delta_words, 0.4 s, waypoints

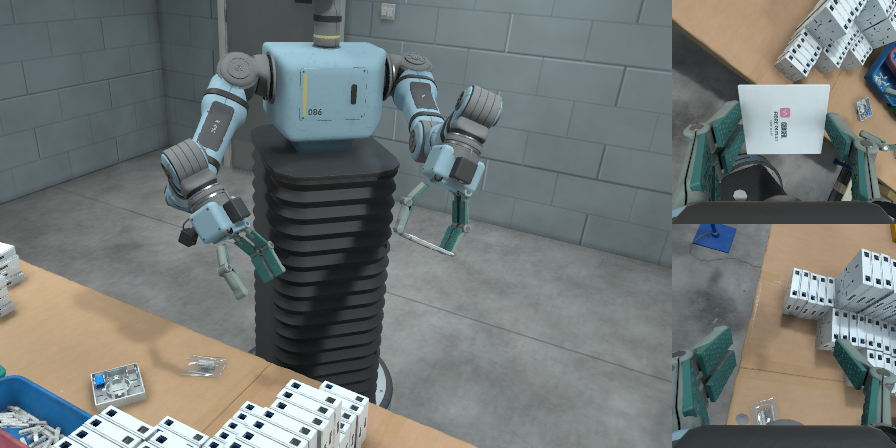R -106 490 796, 55 74 -38, -34 -21 -92, 99. L 164 411 831, -36 83 -43, -90 -43 -10, 83. Camera 699, 2 43 90, 100 -4 0

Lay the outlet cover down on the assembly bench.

R right 136 up 73 away 8 ccw 23 tipleft 10 L right 0 tipaway 0 close 9
